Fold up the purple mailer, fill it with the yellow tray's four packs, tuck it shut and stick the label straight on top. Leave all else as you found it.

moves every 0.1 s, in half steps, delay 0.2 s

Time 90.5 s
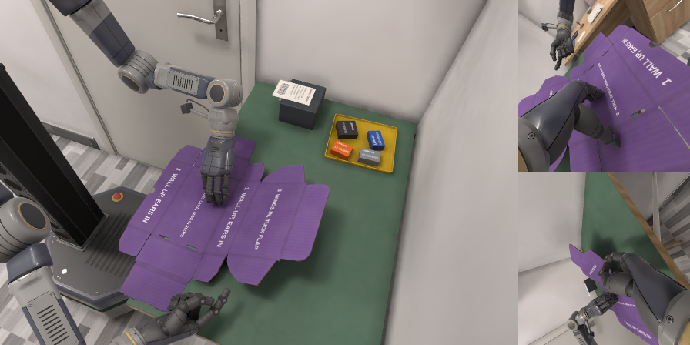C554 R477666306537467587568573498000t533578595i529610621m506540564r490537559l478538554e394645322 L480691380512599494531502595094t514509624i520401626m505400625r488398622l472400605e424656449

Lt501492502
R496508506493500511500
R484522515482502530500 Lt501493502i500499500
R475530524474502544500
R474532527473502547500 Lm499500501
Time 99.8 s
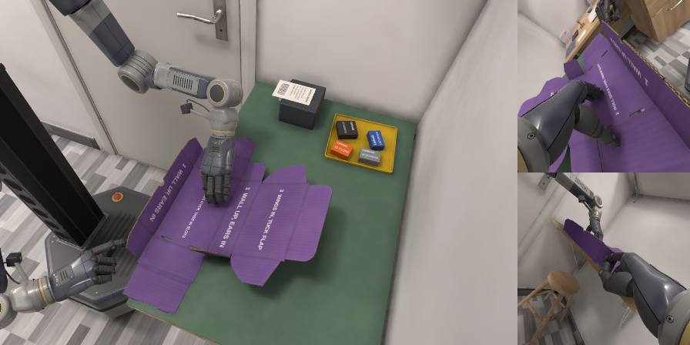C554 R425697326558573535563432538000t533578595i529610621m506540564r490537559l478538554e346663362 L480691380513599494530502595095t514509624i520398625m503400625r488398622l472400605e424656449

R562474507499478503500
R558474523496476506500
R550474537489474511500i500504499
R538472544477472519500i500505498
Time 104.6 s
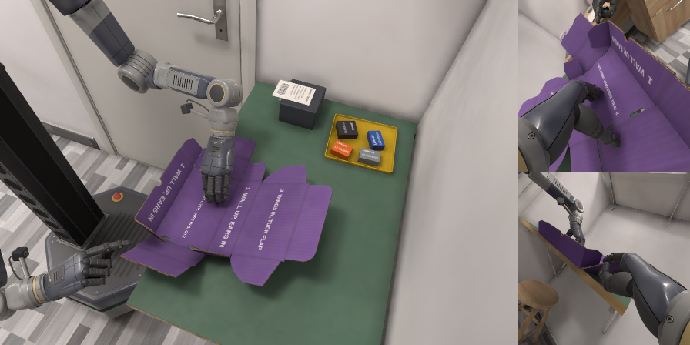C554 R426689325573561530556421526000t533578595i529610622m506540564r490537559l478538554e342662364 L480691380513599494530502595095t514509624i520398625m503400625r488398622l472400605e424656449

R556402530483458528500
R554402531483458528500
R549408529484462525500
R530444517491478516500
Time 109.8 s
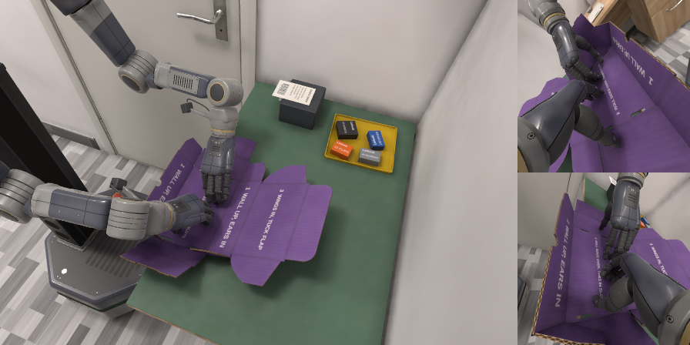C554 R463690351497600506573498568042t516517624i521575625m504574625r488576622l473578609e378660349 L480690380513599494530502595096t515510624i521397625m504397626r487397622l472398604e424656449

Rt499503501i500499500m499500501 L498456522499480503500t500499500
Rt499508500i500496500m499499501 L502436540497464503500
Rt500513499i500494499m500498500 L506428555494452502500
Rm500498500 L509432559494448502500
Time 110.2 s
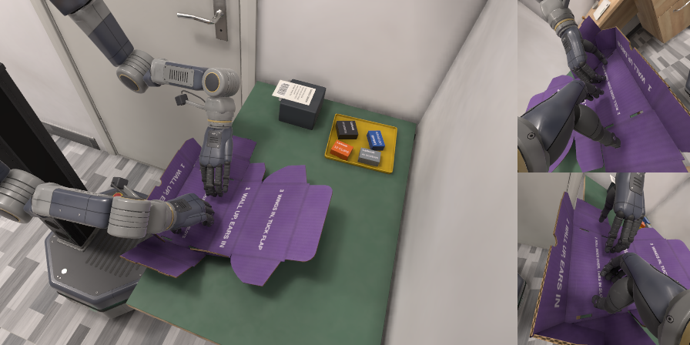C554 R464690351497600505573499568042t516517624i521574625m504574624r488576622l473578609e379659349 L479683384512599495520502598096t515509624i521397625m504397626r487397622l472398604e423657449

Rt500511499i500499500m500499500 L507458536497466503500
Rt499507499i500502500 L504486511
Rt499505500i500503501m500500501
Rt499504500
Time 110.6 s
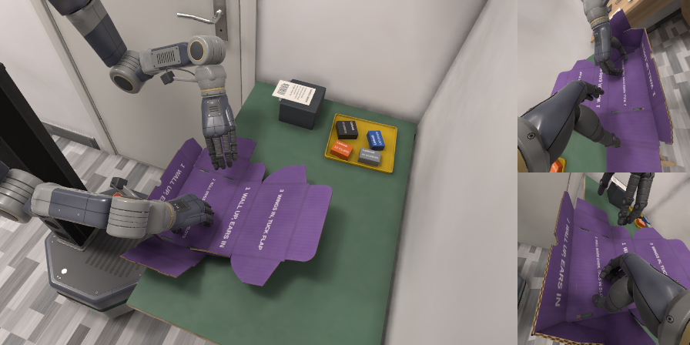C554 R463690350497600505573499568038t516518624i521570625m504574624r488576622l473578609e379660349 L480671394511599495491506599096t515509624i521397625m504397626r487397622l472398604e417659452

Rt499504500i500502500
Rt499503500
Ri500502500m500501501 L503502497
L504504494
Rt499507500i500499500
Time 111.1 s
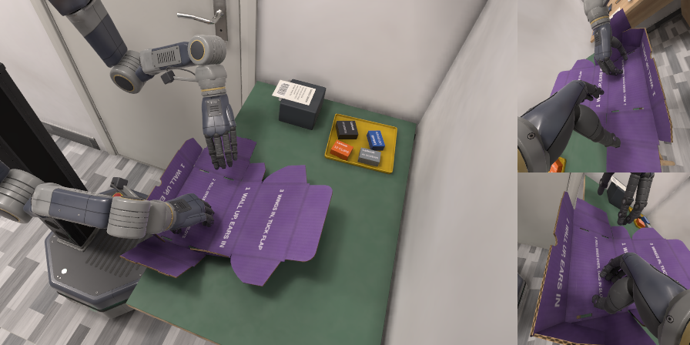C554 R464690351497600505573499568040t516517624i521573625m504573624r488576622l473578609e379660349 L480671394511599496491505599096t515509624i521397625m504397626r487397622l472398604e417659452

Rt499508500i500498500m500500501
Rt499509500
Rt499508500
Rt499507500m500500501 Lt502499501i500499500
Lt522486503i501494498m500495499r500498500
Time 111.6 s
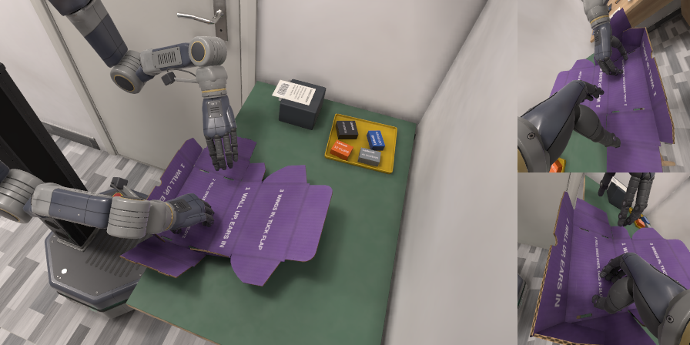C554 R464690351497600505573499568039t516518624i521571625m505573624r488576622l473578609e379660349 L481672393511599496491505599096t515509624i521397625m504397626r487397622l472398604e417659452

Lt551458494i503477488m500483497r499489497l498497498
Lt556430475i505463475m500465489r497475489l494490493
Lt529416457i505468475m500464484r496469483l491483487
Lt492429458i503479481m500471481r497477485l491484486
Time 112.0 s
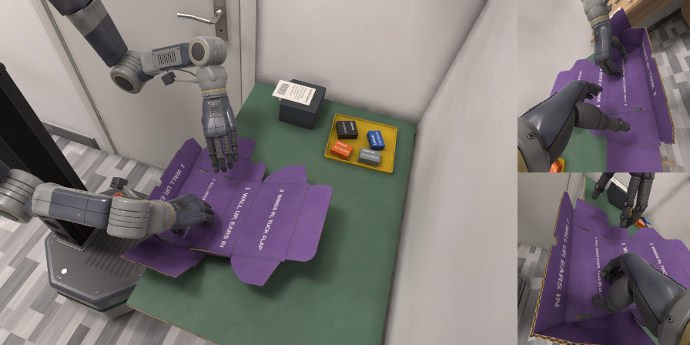C554 R464690351497600505573499568039t516518624i521571625m505573624r488576622l473578609e379660349 L481672393511599496491505599084t555483623i523383619m504384624r487389620l471397603e417659452

Li501493492m500487489r498488490l493488488
Lt485484491r499492492l497497496
Lt492497501i501503503m500514511r499498499l499498497
Lt493507510i502511510m501560522r502535519l501513510
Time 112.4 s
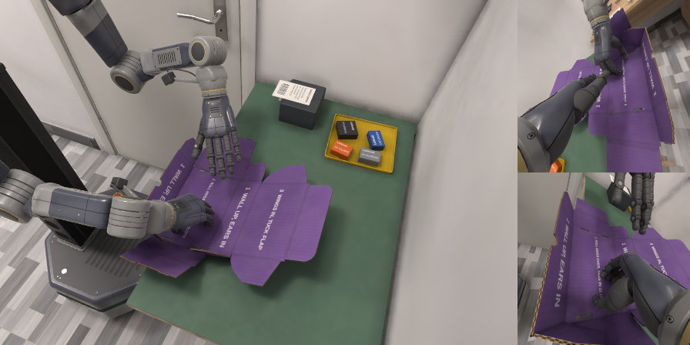C554 R464690351497600505573499568039t516518624i521571625m505573624r488576622l473578609e379660349 L481672393511599496491505599032t562401577i526359600m504349605r483360602l461380589e417659452

Lt487515515i503517514m501600493r505588510l508554515
Lt480519514i502520513m501588450r507598464l516579487
Lt480515510i501515508m500545443r505560438l514562457
Lt488506501l511523454
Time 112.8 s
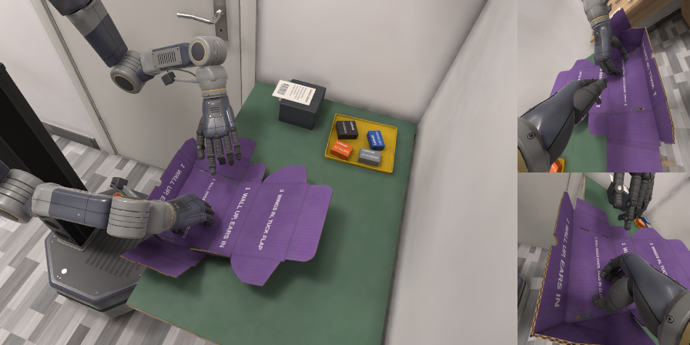C554 R464690351497600505573499568039t516518624i521571625m505573624r488576622l473578609e379660349 L481672393511599496491505599000t549410590i529375615m506438614r486427618l466419605e417659452

Lt495503500i500505502r500499483l503502476
Lt499502501i500503501m500499495r500499496
Rt499505500i500501500m499501501 L503502501497494503500t500503501l500500498
Rt499504500i500502500 L506504511487474516500t500502500m500499497
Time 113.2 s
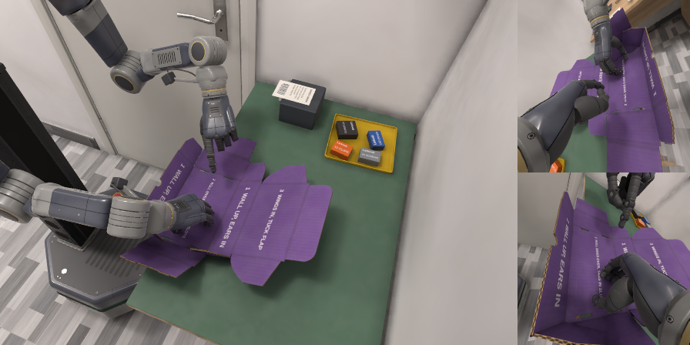C554 R464690351497600505573499568039t516518624i521571625m505573624r488576622l473578609e379660349 L481672393511599496491505599000t533420594i529388621m506461567r490463559l478463556e417659452

L509506518477456530500
Rt499503500 L510508522474448533500
Rt499504500 L510510522474448533500
Rt499505500m500501501 L508510522472448534500
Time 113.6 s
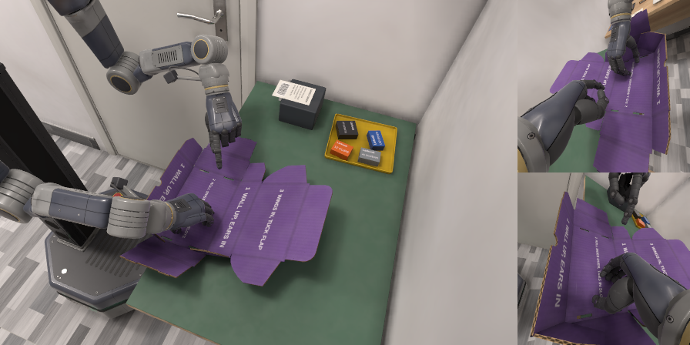C554 R464690351497600505573499568040t516517624i521573625m504573624r488576622l473578609e379660349 L481672396498599485467514594000t533422595i529390621m505460564r490462559l478463555e414660452

Rt499507500i500499500 L508510522472448534500
Rt499508500i500498500 L507510523474450533500
L507510523474450533500
Rt499507500 L507512523474448533500
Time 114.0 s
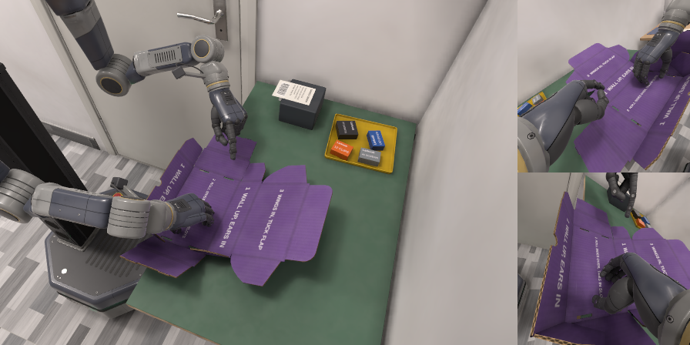C554 R464690351497600505573499568040t516517624i521573625m504573624r488576622l473578609e379660349 L482674400485591461430518569000t533422595i529390621m505460564r490462559l478463555e406662452

Rt499505500i500501500 L506512521475448535500
Rt499504500i500502500m500501501 L507510519475450535500
Rt499503500 L510508515476452539500
L518506508476458545500
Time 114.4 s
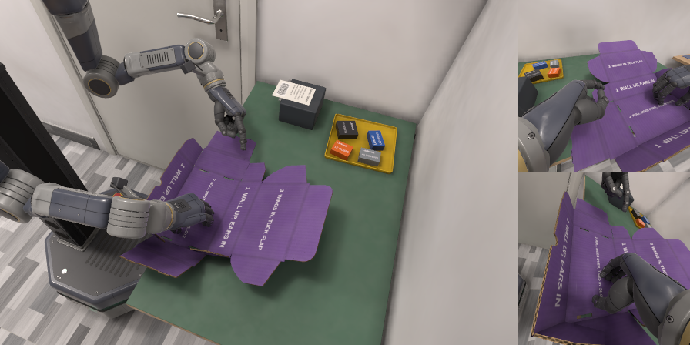C554 R464690351497600505573499568040t516518624i521572625m504573624r488576622l473578609e379660349 L483676405483576437406506534000t533422595i529390621m505460564r490462559l478463555e396664452

Rt499505500 L529502502479464553500
Rt499507500i500499500 L537498495483470558500
Rt499508500i500498500m500500501 L540494492484476559500
L541494489483480562500
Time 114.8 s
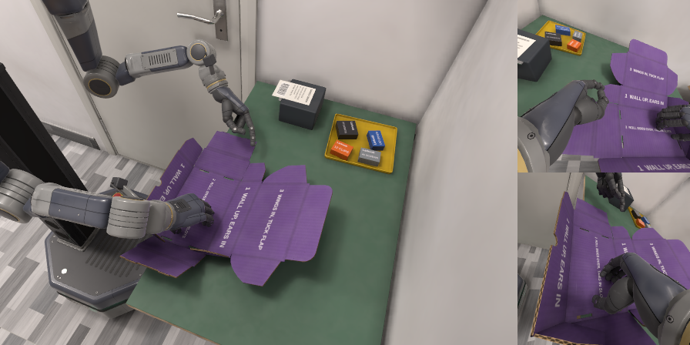C554 R464690351497600505573499568041t516517623i521573625m504573624r488576622l473578609e379660349 L488676406481557420404474505000t533422595i529390621m505460564r490462559l478463555e396664452

Rt499507500 L542494486483480562500
Rt499505500i500501500m500501501 L542494486483480562500
Rt499504500i500502500 L540494487483480562500
L540494487485480561500
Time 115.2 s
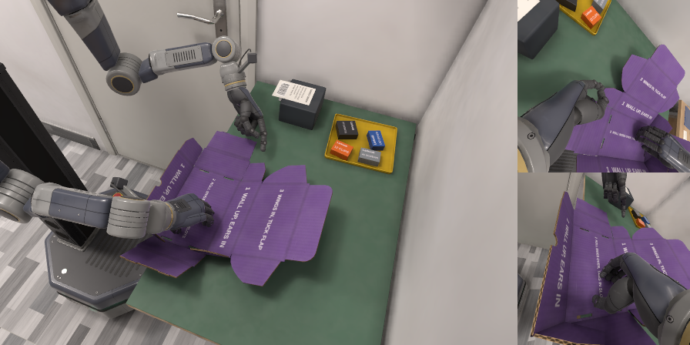C554 R464690351497600505573499568039t516518624i521571625m504573624r488576622l473578609e379660349 L496673403472534410425433497000t533422595i529390621m505460564r490462559l478463555e413661451

L533502485486482554500
Rt499505500 L514526480492490531500
Rt499507500i500499500m500501501 L496542472
Rt499508500 L482530464
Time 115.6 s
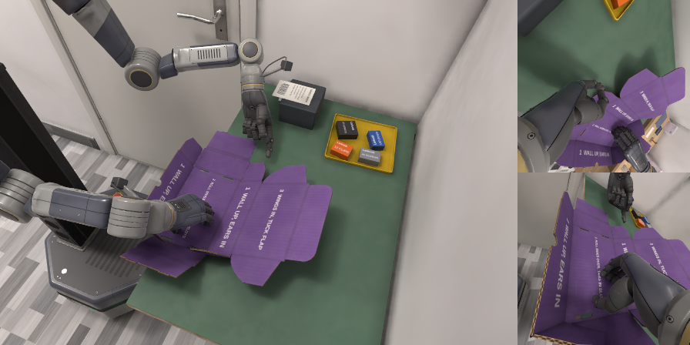C554 R464690351497600505573499568041t516517624i521573625m504573624r488576622l473578609e379660349 L503672400475512404460408499000t533422595i529390621m505460564r490462559l478463555e427655450

L476504464
Rt499507500i500499500 L469478480
Rt499506500 L463466493
L461460487i499501500
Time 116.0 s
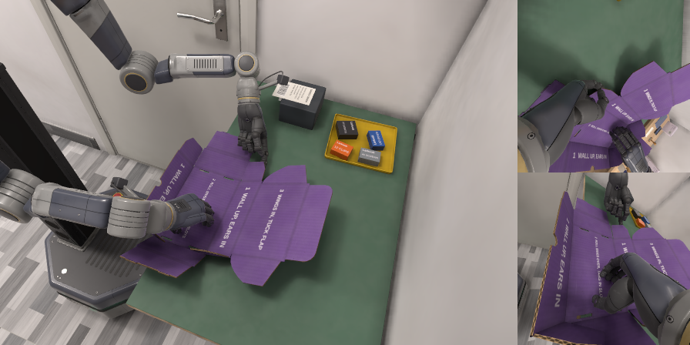C554 R464690351497600505573499568040t516518624i521572625m505573624r488576622l473578609e379660349 L499676393475512404461408499000t533422595i529389621m505460564r490462559l478463555e424656448

Rt499505500i500501500 L460462474i499502501
Rt499504500 L464470462
L470480449i499503501
L476494443i499503501
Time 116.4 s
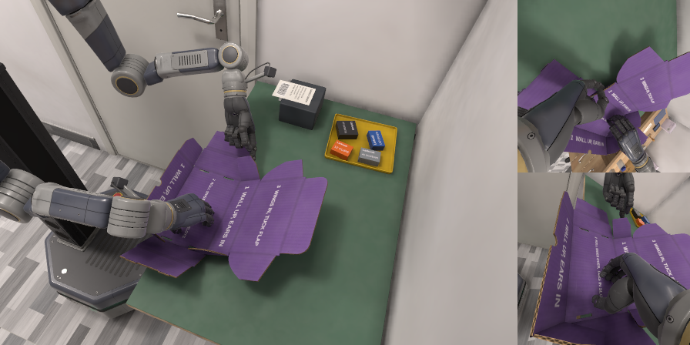C554 R464690351497600505573499568040t516517624i521572625m504573624r488576622l473578609e379660349 L491668390476512404460408498000t533422595i529388621m505460564r490462559l478463555e418659448

Rt499506500 L485508442i499504501
L493520447
Ri500499500 L498522460
L500504487
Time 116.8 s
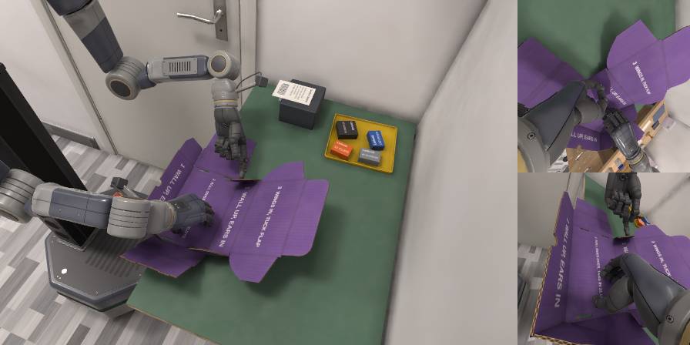C554 R464690351497600505573499568040t516517624i521573625m504573624r488576622l473578609e379660349 L486667378475512404460408498000t533422595i528391622m505460564r490462559l478463555e415660446

L501484519
L504470552
Ri500501500 L508466574i501500500
Rt499505500 L517470590i501498500
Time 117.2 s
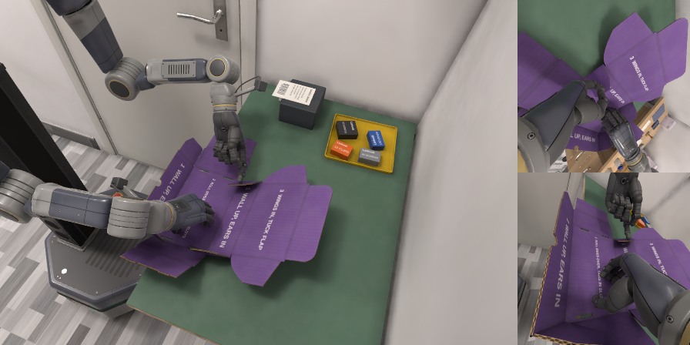C554 R464690351497600505573499568040t516517624i521572625m505573624r488576622l473578609e379660349 L486667378476512404461408499000t533422595i528393622m505460564r490462559l478463555e415660445

L516484588502502493500e511498524
L497506565508510469500
Rt499506500 L476522543514518448500i500499500
Rt499507500i500499500 L466526534518520440500
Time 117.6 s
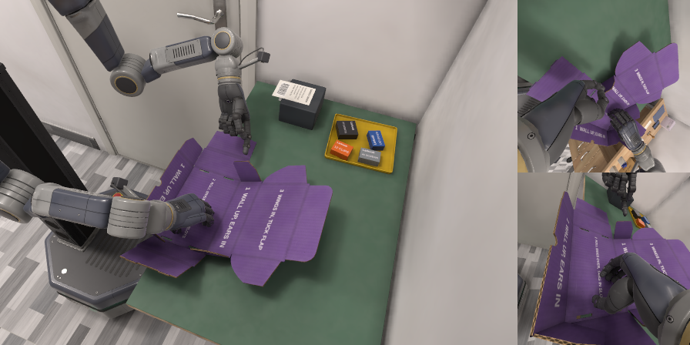C554 R464690351497600505573499568040t516517623i521573625m505573624r488576622l473578609e379660349 L488662396475515404455410498000t533422595i529391622m505460564r490462559l478463555e417659449

L465526532518520440500
L466528534518520440500
Rt499506500 L466528534517520438500
Rt499505500i500501500 L464528535517520438500
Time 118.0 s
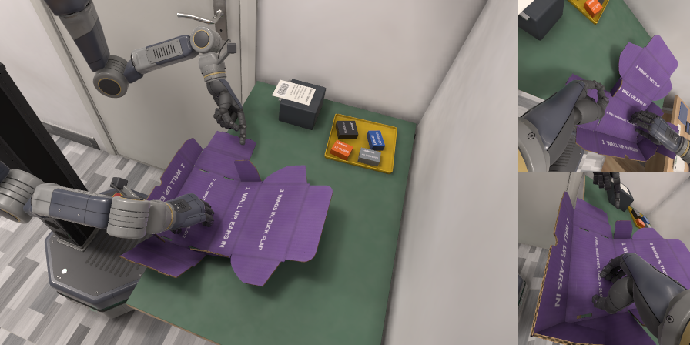C554 R464690350497600505573499568040t516518624i521572625m504573624r488576622l473578609e379660349 L481668405473539412421439497000t533422595i529390622m505460564r490462559l478463555e403663451

L465526532515522439500
L466526530515522439500
L469524526514524439500
L472520523512526440500
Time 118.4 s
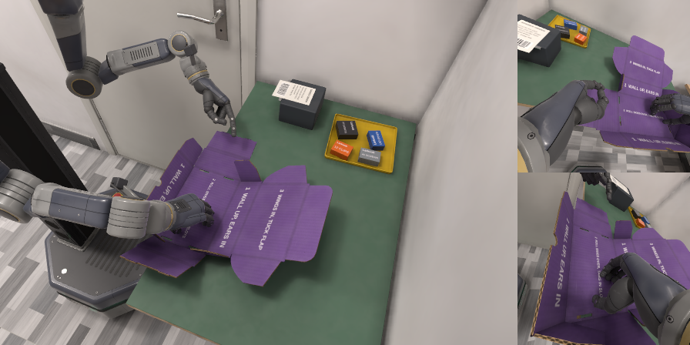C554 R464690351497600505573499568040t516518623i521573625m504573624r488576622l473578609e379660349 L473674413484560421402482507000t533422595i529390622m505460564r490462559l478463555e384664451

Rt499506500 L475518518510528441500
L477516517507528440500
L477516517507530440500
L476514515508530441500
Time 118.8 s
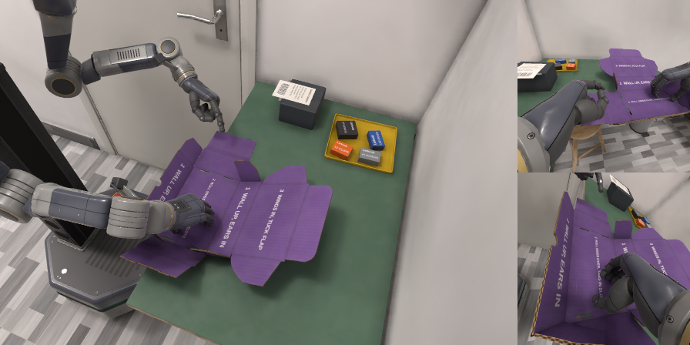C554 R464690350497600505573499568040t516518623i521573625m504573624r488576622l473578609e379660349 L467679418499570428407526526000t533422595i529390622m505460564r490462559l478463555e371661449

L476514515508530441500
L476516515507530440500
L473520514508532441500
L463528510513532444500
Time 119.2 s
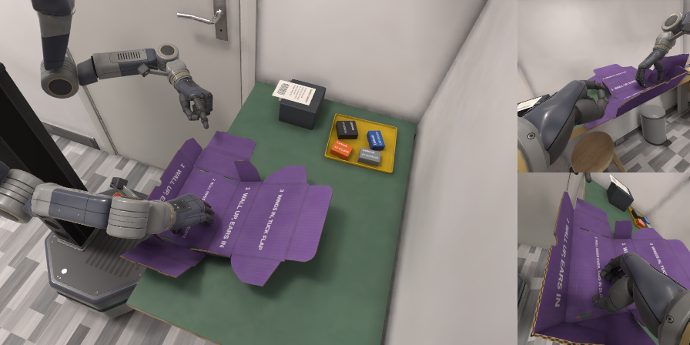C554 R464690350497600505573499568040t516518623i521573625m504573624r488576622l473578609e379660349 L462682423516570430435560546000t533422595i529390622m505460564r490462559l478463555e368660447

L452536503517530455500
L441546490520522480500
L442546483520512497500
L467526487513506501500
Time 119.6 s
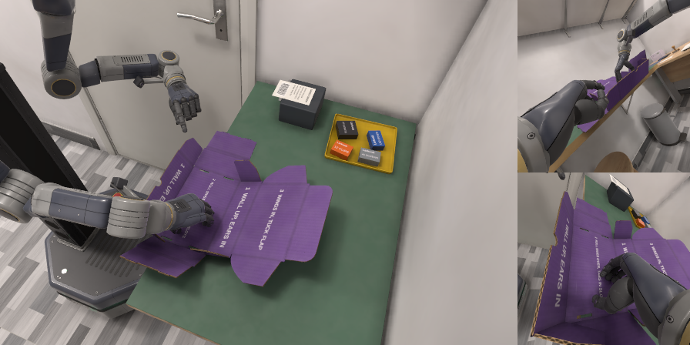C554 R464690351497600505573499568040t516518623i521573625m504573624r488576622l473578609e379660349 L453688424526569433472572563000t533422595i529390622m505460564r490462559l478463555e369660447

hold
L501502497501500502500
hold
hold
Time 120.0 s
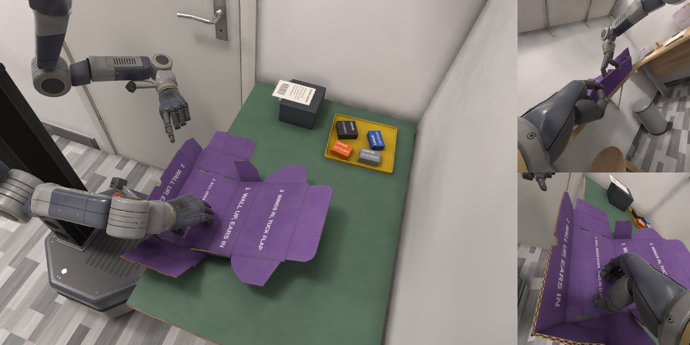C554 R464690350497600505573499568040t516518623i521573625m504573624r488576622l473578609e379660349 L446693422523574437475567570000t533422595i529390622m505460564r490462559l478463555e363658446

L504500499
hold
L504500500
L504502500
L504502499
hold
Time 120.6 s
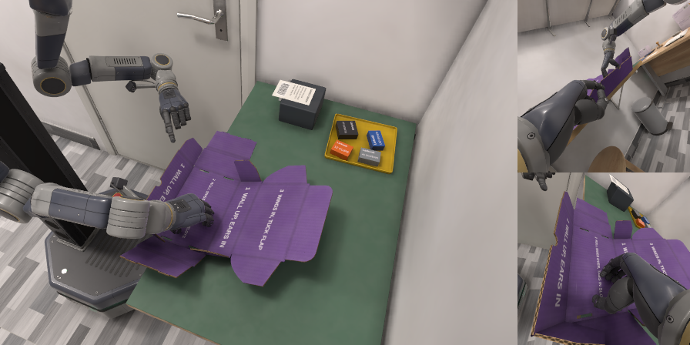C554 R464690350497600505573499568040t516518624i521573625m504573624r488576622l473578609e379660349 L446693423523574437474567570000t533422595i529390622m505460564r490462559l478463555e363658446

hold
L534526494
L565546491500502500500
Rt499505500 L571522490500506500500
L565488491500508500500
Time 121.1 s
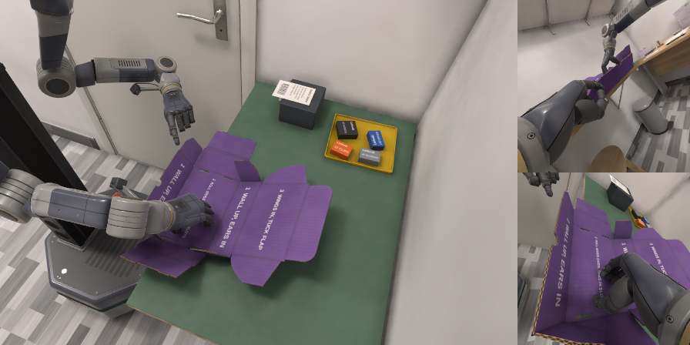C554 R463690350497600505573499568040t516518623i521573625m504574624r488576622l473578609e379660349 L451697422523574437475567570000t533422595i529390622m505460564r490462559l478463555e366659447

L558472483500514500500
L549468471502518499500
L540468457503522501500i499500499
L527470447503524501500
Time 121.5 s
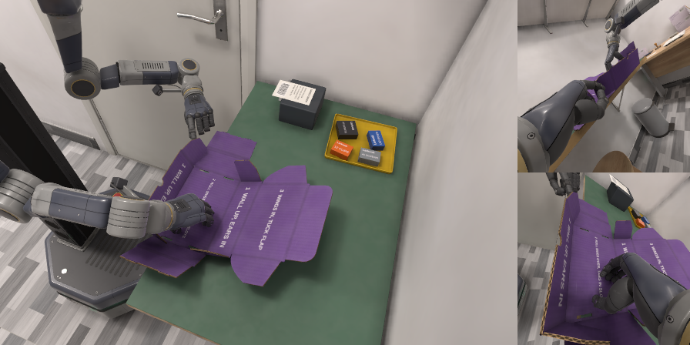C554 R464690351497600505573499568040t516518624i521573625m504573624r488576622l473578609e379660349 L464694419517574435481567572000t533422595i529392623m505460564r490462559l478463555e382663449

L512470442515524501500i500497498
L499468441529526502500
Rt499506500 L489472449539528502500
L485480459547528500500i501497499
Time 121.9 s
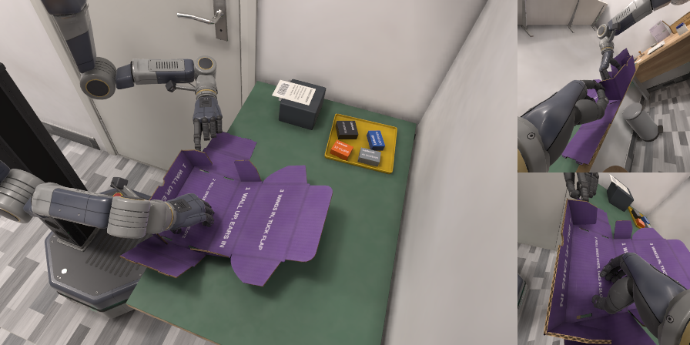C554 R464690351497600505573499568040t516517624i521573625m504573624r488576622l473578609e379660349 L468688408505580440495561579000t533422595i528394622m505460564r490462559l478463555e393664450

L483484466550528496500i501497499
L484490474545524496500
L496496491515506499500i501498500
L511504507479490501500
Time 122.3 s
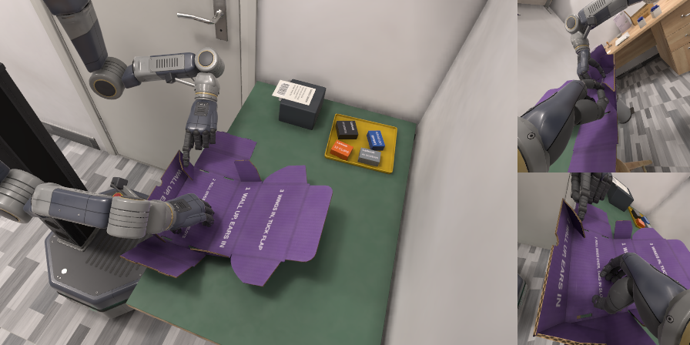C554 R464690351497600505573499568040t516517624i521573625m504573624r488576622l473578609e379660349 L464684400496596471514530595000t533422595i528390621m505460564r490462559l478463555e401663450

L520510520458480503500i501499500
L524512529452474503500
L531516548454470502500
L533522565457466499500i500501500
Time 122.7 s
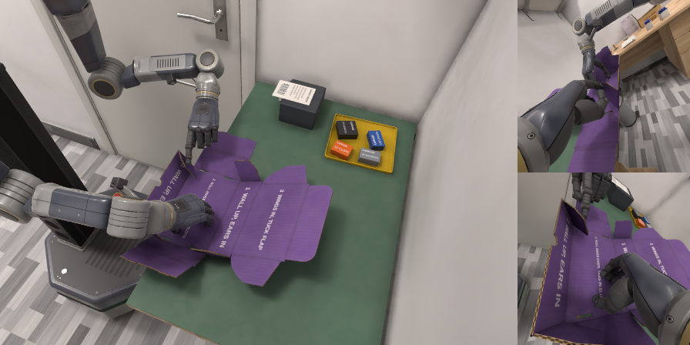C554 R464690351497600505573499568040t516518623i521573625m504573624r488576622l473578609e379660349 L467684402498590455506545589000t533422595i529388621m505460564r490462559l478463555e400663450

L524526576466462496500
L509530580476460494500i499501501
L487538563478456491500
L472546538474452488500i500501500
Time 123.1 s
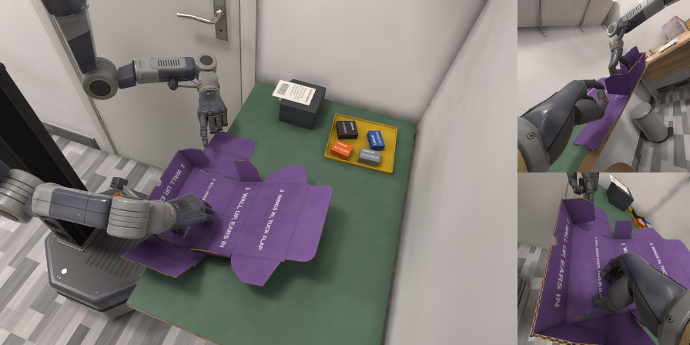C554 R464690351497600505573499568040t516517624i521573625m504573624r488576622l473578609e379660349 L473688416515573433485569571000t533422595i529389621m505460564r490462559l478463555e394664450

L463552527474452486500i500501500
L463556522476454488500
L476564515482468492500
L492568507490482495500
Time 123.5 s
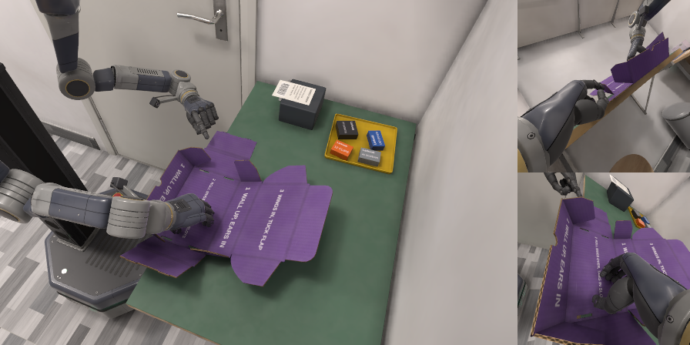C554 R464690351497600505573499568040t516518623i521573625m504573624r488576622l473578609e379660349 L467698425546556431470583548000t533422595i529390621m505460564r490462559l478463555e378663448

L510556498
L522542490
L532518488
L534496487
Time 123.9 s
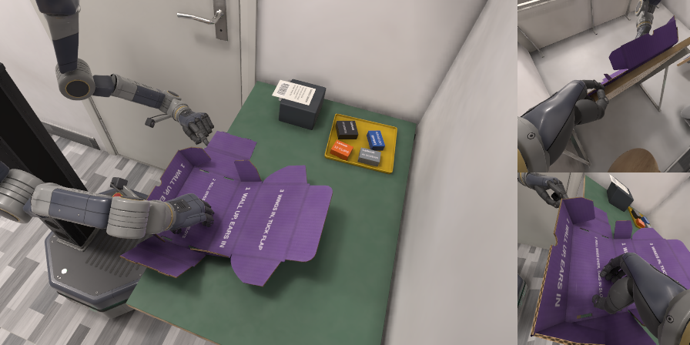C554 R464690351497600505573499568040t516518624i521573625m504573624r488576622l473578609e379660349 L467710427556550434468587538000t533422595i529390621m505460564r490462559l478463555e377663448

L523474493503504501500
L512458498503508503500
L504450492506512504500
L499448479506514504500
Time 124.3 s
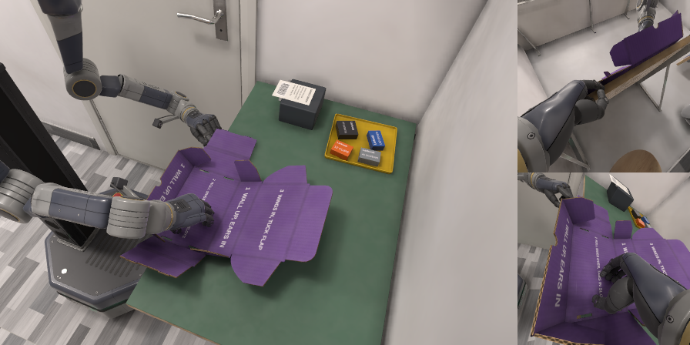C554 R464690351497600505573499568040t516518624i521573625m504573624r488576622l473578609e379660349 L472708425554551433468586540000t533422595i529391622m505460564r490462559l478463555e382663449

L496454465507518506500
L494460455508524505500
L501464451513534506500i501498499
L506466449517544506500
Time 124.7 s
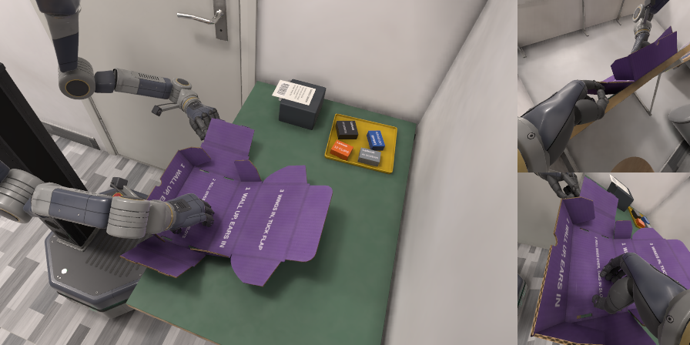C554 R464690351497600505573499568040t516518624i521573625m504573624r488576622l473578609e379660349 L471697420543556430470583548000t533422595i528392622m505460564r490462559l478463555e378663449

L510470447522546507500
L510476447524544506500i502497499
L504482454522528507500
L496490467517510504500
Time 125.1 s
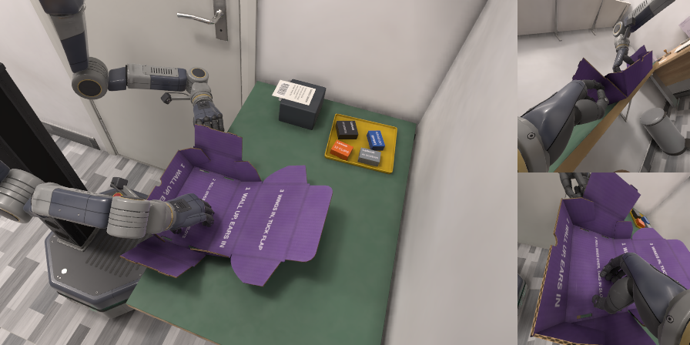C554 R464690351497600505573499568040t516518624i521573625m504573624r488576622l473578609e379660349 L471691409518568428485574566000t533422595i528391622m505460564r490462559l478463555e387664450

L496508506497490499500i501496498
L500524540476474494500
L498534556471458492500
L491536555478452491500
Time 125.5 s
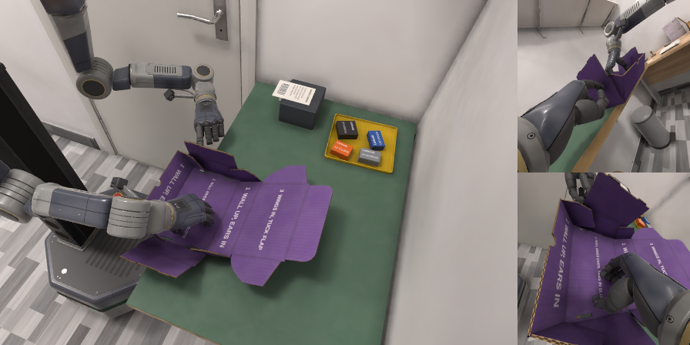C554 R464690351497600505573499568040t516518624i521573625m504573624r488576622l473578609e379660349 L470690407515570431486571569000t533422595i529389621m505460564r490462559l478463555e390664450

L477530552485458493500
L464514546490470495500i499502501
L460480524502492499500
L464448496512514504500
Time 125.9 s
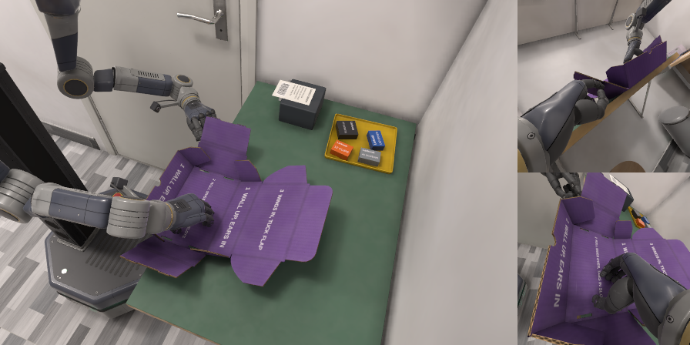C554 R464690351497600505573499568040t516518624i521573625m504573624r488576622l473578609e379660349 L468696419541557429472582550000t533422595i530388620m505460564r490462559l478463555e377663449

L487424471522530507500
L510410452527538509500
L521402443529542508500
Rt499505500 L523402442531542510500
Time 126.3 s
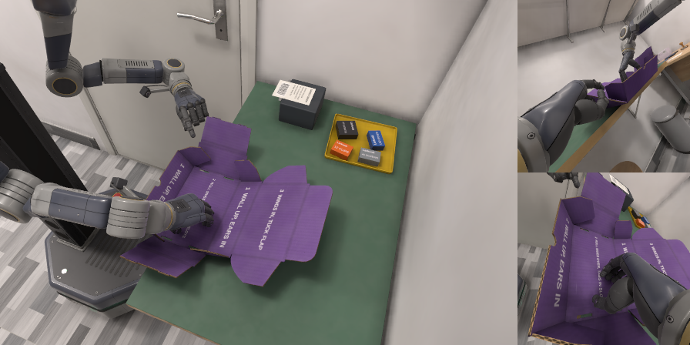C554 R464690350497600505573499568040t516518623i521573625m504573624r488576622l473578609e379660349 L462683417530566431477575562000t533422595i529390621m505460564r490462559l478463555e370661449

L521404443531540510500
L518410446527538509500
L513444465517524506500
hold
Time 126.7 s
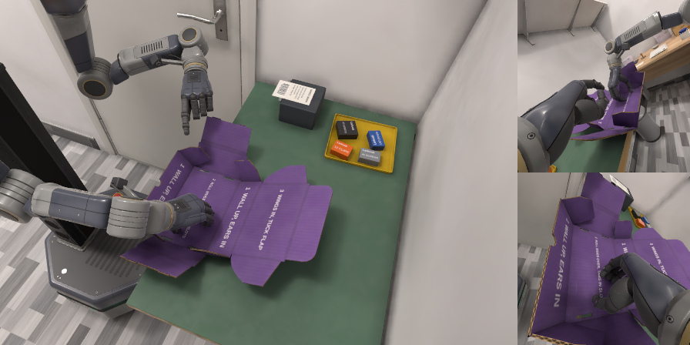C554 R464690351497600505573499568040t516518623i521573625m504573624r488576622l473578609e379660349 L465663405506582443495557582000t533422595i529390621m505460564r490462559l478463555e391664450

hold
Rt499506500
hold
hold
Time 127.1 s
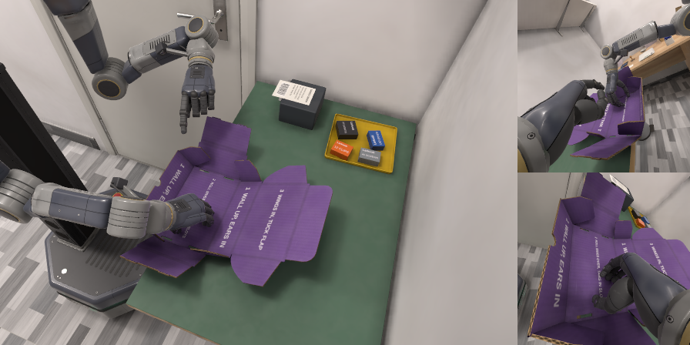C554 R464690351497600505573499568040t516518623i521573625m504573624r488576622l473578609e379660349 L466658402500585448500552585000t533422595i529390621m505460564r490462559l478463555e403663449

L501502497
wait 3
Lt500501502m500500501
Lt499515516i498501502m500502512r500502504
Lt493547531i495503503m499490541r500504524l502504514
Lt488573527i493505503m499459556r498475557l500495540
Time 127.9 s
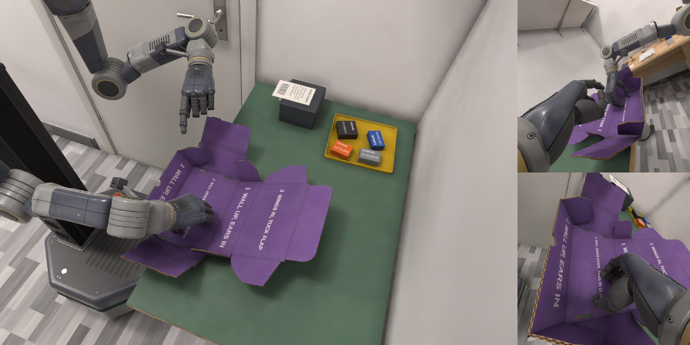C554 R464690351497600505573499568040t516518623i521573625m504573624r488576622l473578609e379660349 L466658402500585447500553585000t533423596i529390621m505460565r490462559l478463555e402663449

Lt486570512m498436544r498439556l496461551
Lt488546498m499446519r498429532l491429529
Lm500473502l495445507
Lm500490499r500482498l498474495
